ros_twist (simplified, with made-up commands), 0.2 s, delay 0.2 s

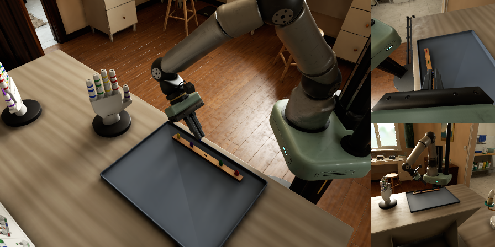R 437 111 113, -44 55 -71, 78 62 0, 3. Base. Camera 531 683 743, -6 -70 -71, -100 8 1

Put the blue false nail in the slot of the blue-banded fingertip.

twist: {linear: {x: 0.213, y: -0.059, z: 0.083}, angular: {x: 0.03, y: 0.02, z: -1.10}}
gripper: {position: 0.000}
cmd_vel: {linear: {x: 0.000, y: 0.000}, angular: {z: 0.00}}
